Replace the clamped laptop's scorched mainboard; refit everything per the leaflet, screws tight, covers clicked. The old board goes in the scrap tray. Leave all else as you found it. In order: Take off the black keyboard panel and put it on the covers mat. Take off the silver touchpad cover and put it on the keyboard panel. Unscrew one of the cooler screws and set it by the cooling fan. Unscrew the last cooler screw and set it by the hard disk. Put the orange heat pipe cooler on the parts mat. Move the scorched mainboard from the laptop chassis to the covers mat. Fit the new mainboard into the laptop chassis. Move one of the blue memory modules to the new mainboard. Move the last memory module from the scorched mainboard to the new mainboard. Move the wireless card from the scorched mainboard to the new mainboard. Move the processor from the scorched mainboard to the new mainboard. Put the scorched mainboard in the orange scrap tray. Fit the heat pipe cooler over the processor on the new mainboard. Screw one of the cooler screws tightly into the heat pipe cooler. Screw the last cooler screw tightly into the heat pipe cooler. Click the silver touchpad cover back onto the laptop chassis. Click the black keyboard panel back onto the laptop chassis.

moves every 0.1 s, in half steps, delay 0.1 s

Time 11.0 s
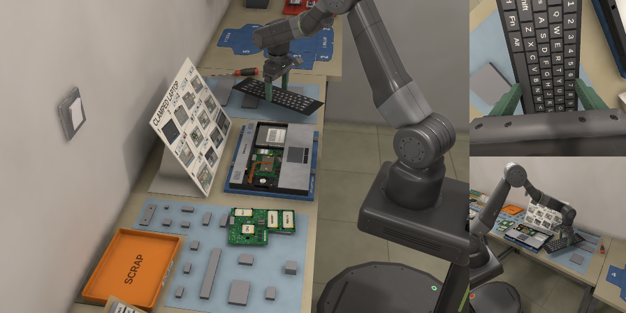C537 R534718636500600499442500419087e572605569

R518498606502456502500
R518502604502456502500
R516518590502462500500
R512538570502470500500
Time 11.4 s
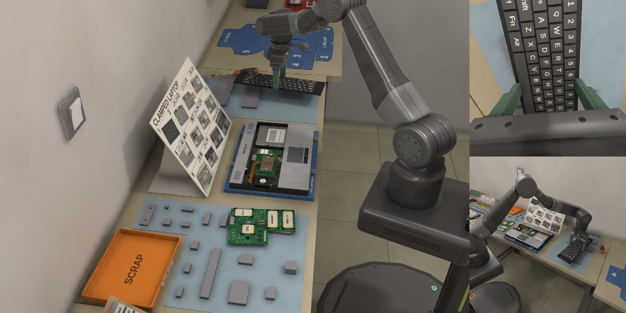C537 R538719660500600499471499404087e572616583

R506542538502482500500
R504536514502492500500
R502518500
R500504498500500500500
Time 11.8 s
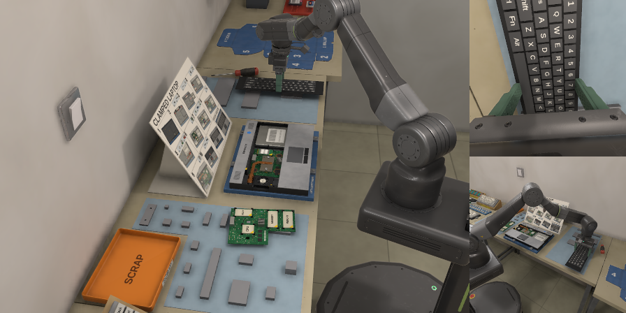C537 R539728667500600500483500401087e571626591

R500498496
R500498496
hold
hold
R500496496
